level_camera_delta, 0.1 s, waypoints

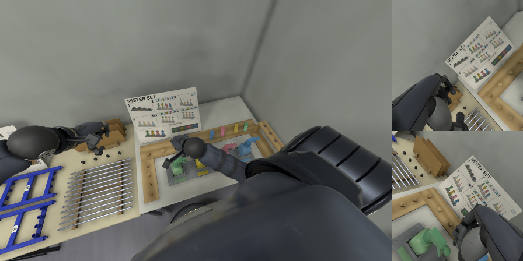R -79 605 282, 0 100 0, -60 0 80, 0, tips 21 45 84, 17 51 125, 6 43 77, -10 40 66, -22 39 59. L -336 457 250, 0 100 0, 5 0 -100, 24, tips 16 -20 106, 17 -74 107, 6 -44 74, -10 -40 66, -21 -39 59. Base. Head -31 56. Camera 818, 0 83 56, 100 0 0

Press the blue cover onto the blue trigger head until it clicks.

R500500500500501500586t494447540i505549501m500555549r500500500l501500500 L501500500500501500499t500500500i499500501m500500500r500500500l500500499 B500500500 E503499
